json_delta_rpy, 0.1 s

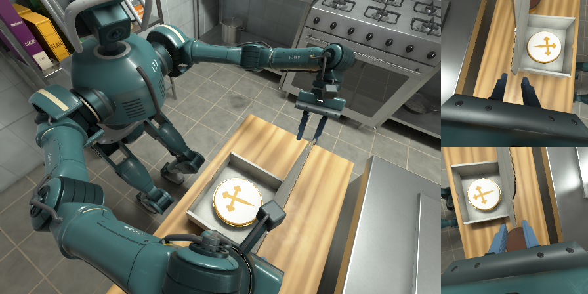R 626 -249 1066, 20 39 -90, 98 0 21, 31. L 629 111 1021, 17 -53 -83, -98 2 -21, 30. Base. Camera 589 -324 1458, -27 51 -82, 85 53 5

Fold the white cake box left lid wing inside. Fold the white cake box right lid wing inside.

{"right": {"position": {"x": 0.2, "y": 0.9, "z": -3.9}}, "left": {"position": {"x": 0.8, "y": -3.2, "z": -3.5}}}
